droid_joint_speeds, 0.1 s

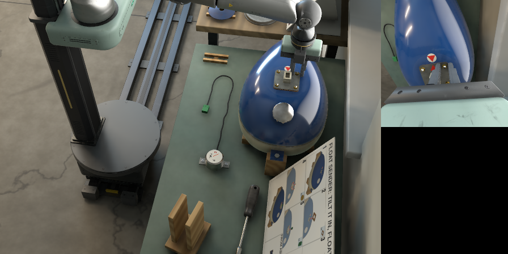R joints 25 73 43 31 -41 83 -91, 748 -189 224, 1 0 -100, 100 -6 1, 18. Torso joints 582. Camera 680 -1315 1399, -14 59 -80, 98 19 -4

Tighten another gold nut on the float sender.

[0.01, -0.01, -0.01, 0.01, 0.00, 0.00, 0.00, 1.00, 0.000]
